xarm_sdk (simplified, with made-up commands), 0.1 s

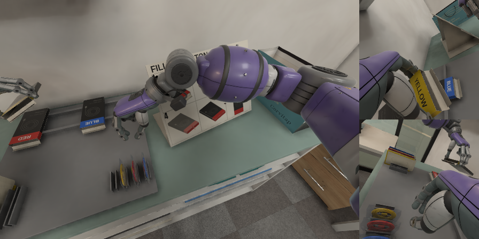R 423 26 161, -13 22 -97, 31 93 17, 14, tips 15 33 124, 24 61 125, 6 61 125, -10 40 66. L 622 332 190, 11 -32 -94, -32 88 -34, 85, tips 15 2 125, 23 -99 126, 7 -97 125, -10 -43 56. Base. Head -19 49. Camera 166 -25 489, 62 -21 -76, -32 -95 0
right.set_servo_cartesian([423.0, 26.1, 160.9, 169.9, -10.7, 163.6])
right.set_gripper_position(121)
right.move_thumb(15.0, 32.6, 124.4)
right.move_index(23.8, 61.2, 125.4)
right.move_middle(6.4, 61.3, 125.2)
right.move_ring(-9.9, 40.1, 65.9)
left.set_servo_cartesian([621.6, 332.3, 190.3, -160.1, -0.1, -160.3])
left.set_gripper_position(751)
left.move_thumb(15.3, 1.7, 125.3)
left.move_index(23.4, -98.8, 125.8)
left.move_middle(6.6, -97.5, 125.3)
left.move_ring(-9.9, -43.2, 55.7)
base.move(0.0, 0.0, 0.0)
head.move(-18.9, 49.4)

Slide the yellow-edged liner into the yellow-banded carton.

right.set_servo_cartesian([426.8, 80.2, 149.0, 170.3, -11.3, 167.7])
right.set_gripper_position(122)
right.move_thumb(15.1, 32.6, 124.4)
right.move_index(23.7, 61.1, 125.4)
right.move_middle(6.4, 61.4, 125.2)
right.move_ring(-9.9, 40.2, 66.3)
left.set_servo_cartesian([621.4, 332.4, 190.3, -160.0, -0.1, -160.3])
left.set_gripper_position(618)
left.move_thumb(15.3, -5.0, 126.2)
left.move_index(23.4, -96.2, 126.8)
left.move_middle(6.5, -94.5, 125.2)
left.move_ring(-9.9, -43.3, 55.7)
base.move(0.0, 0.1, 0.0)
